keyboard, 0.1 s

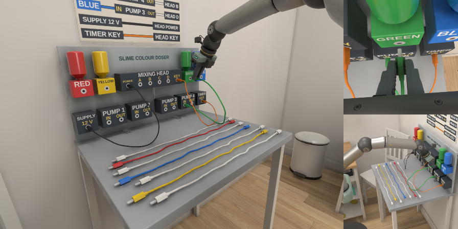R 114 79 892, -33 84 43, 79 0 61, 13. Camera 287, -1 28 96, 100 4 0

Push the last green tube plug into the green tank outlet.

> a3 w5 x13
